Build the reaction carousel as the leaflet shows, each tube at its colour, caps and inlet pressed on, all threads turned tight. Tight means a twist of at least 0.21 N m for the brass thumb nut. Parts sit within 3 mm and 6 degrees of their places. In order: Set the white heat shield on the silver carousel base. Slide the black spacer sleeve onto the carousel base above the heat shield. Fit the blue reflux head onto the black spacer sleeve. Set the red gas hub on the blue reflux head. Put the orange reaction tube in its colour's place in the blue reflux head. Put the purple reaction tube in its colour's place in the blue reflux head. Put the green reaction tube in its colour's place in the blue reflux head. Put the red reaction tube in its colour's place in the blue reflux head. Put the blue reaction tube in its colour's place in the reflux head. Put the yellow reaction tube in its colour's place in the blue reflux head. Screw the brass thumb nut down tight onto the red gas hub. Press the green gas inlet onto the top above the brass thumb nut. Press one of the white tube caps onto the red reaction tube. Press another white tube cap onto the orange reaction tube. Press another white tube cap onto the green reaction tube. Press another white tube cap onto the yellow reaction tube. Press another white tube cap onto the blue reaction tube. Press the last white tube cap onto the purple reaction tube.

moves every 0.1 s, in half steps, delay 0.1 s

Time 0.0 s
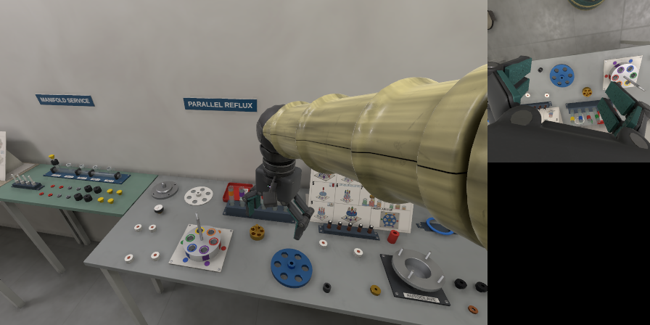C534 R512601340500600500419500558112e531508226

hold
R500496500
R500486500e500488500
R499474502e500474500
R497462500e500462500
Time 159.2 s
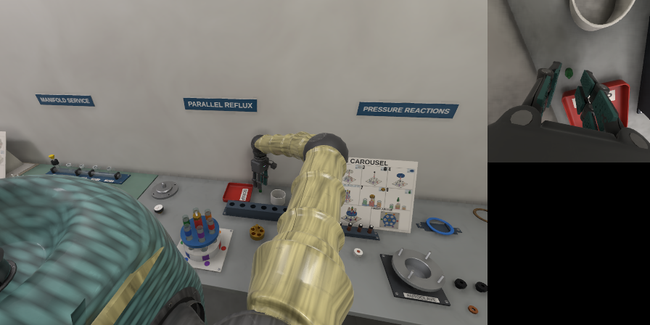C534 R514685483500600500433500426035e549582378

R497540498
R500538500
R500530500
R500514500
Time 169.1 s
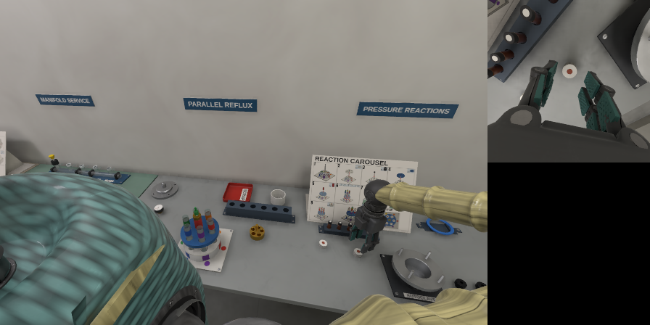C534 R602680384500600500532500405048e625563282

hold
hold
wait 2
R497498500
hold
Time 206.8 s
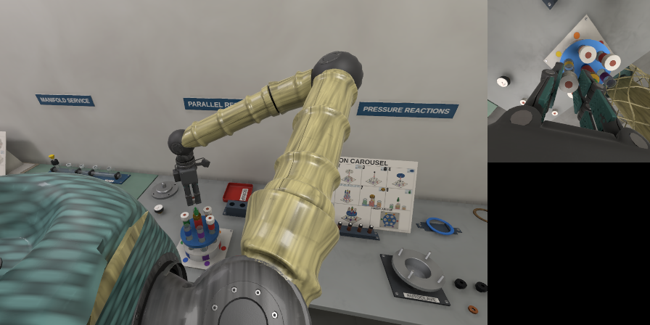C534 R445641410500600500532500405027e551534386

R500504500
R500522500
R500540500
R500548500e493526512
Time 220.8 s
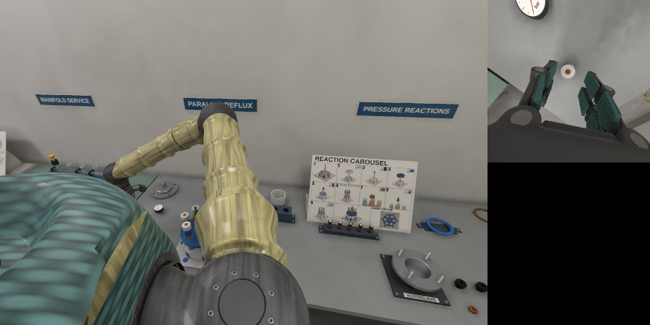C534 R371679423500600499532499405048e476567404

R502500501
R502500501502500501500
hold
R500504500
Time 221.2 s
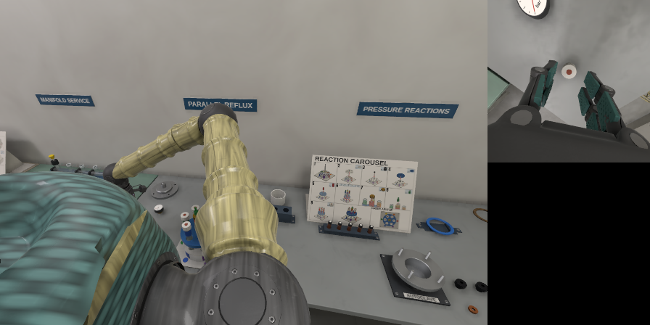C534 R372679423500600500532500405048e477567404

R501522498
R501540498
R500546500e490530500
R498540499e490530500
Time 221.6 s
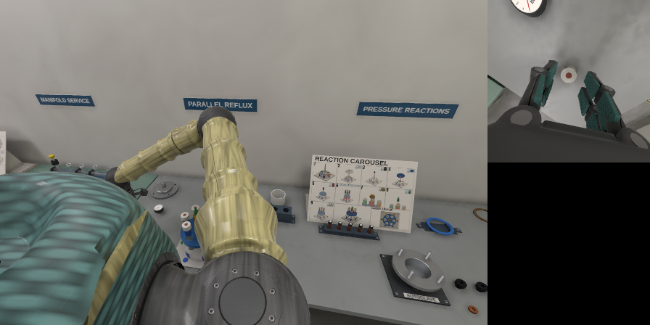C534 R372686423500600500531500405048e475571404

R500536497e493526500
R500534497e493524500
R500520500
hold
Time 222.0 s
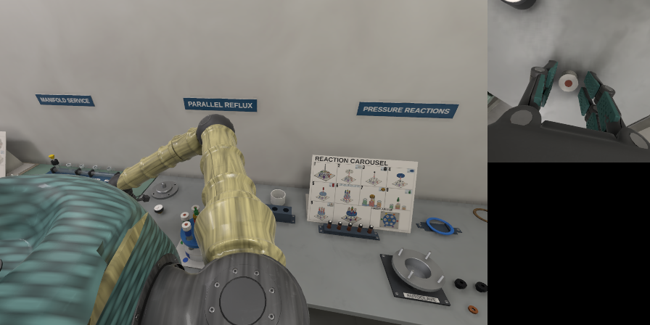C534 R372693423500600500531500405048e474575404

hold
R501500498500500500467
hold
hold
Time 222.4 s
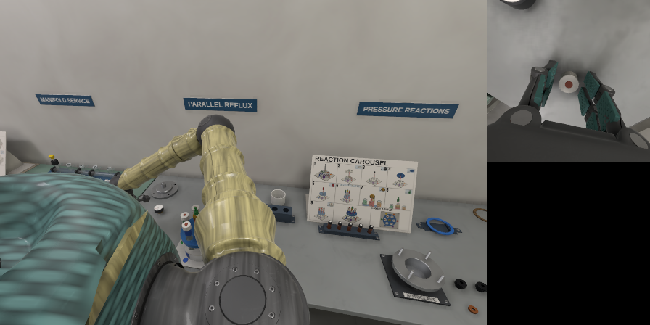C534 R372693423500600500531500405032e474575404

hold
hold
hold
R501476498
R506450492
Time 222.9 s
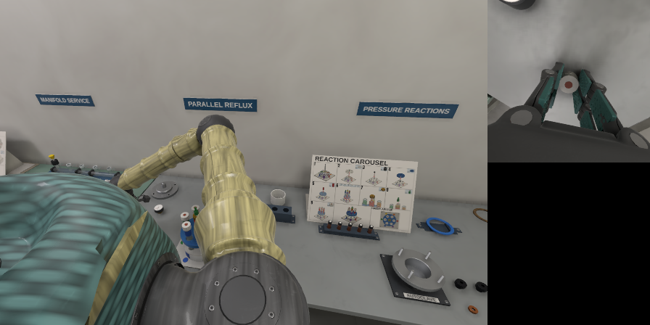C534 R372693423500600500531500405028e475574404

R524430475e538444503
R544426455e555440504
R560428447e564432501
R566434442e567434498
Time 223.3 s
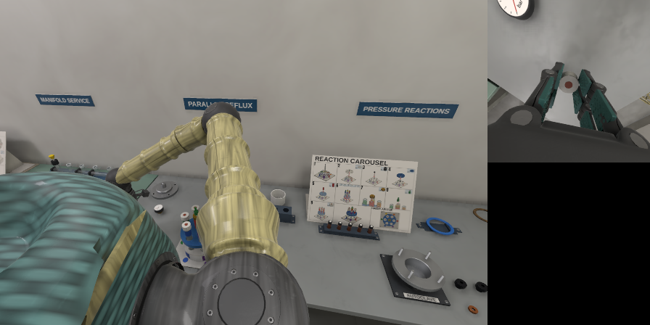C534 R378678416499600501531501405028e485560405

R568436439e569436494
R571440438e567436490
R576444439e570442487
R579446442e574448485
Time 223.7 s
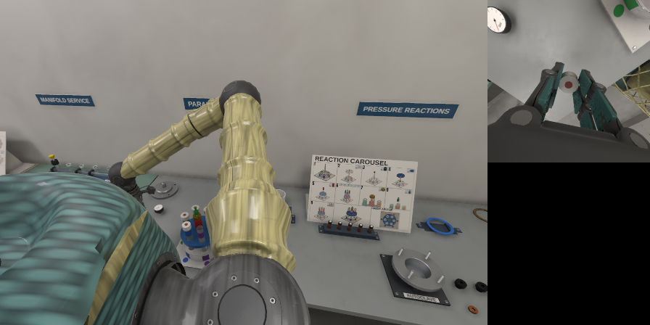C534 R393665403499600501532501405028e500546403

R581446446e579448482
R584446448e580448477
R586450449e582454474
R588450453e586456469
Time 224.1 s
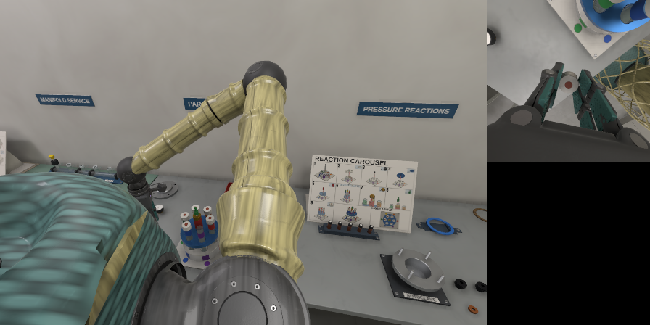C534 R410653392499600501532501405028e517535398

R592454461e592460464
R595456466e598464459
R601460476e606472455
R604466485e607480450
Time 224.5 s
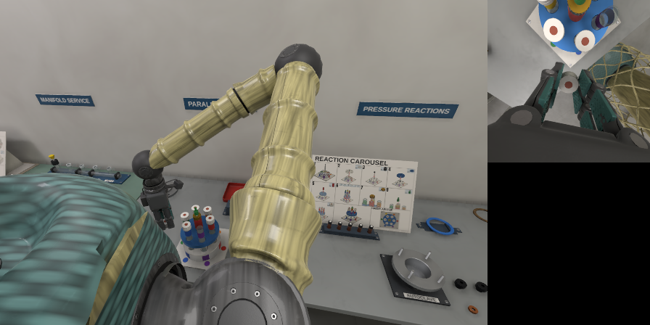C534 R430643383499600501532501405028e539527389

R596480502e602490451
R582494514e584502458
R560506520e556508472
R536510519e531508486
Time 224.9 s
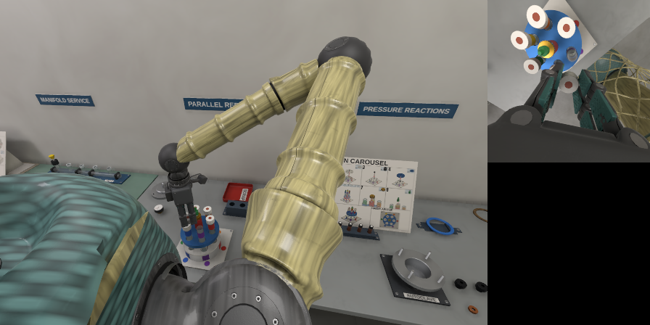C534 R448640384499600500532501405028e554527381

R514508511e512508497
R503504502e503504500
hold
hold
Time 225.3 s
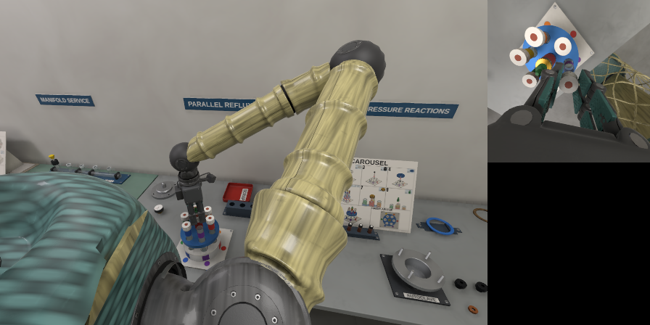C534 R453642386500600500532500405028e559528379

R500520500
R502542501
R502548501e490530517
R500542500e494528515
